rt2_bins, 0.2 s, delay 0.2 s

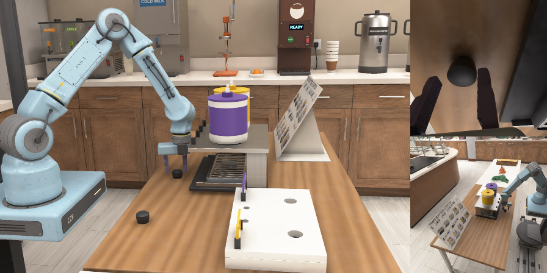R 433 261 33, 0 0 -100, 97 24 0, 47. Base. Camera 693 -954 477, -14 95 -26, 99 14 -3

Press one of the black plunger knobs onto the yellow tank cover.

0 128 128 126 128 128 128 89 128 128 128
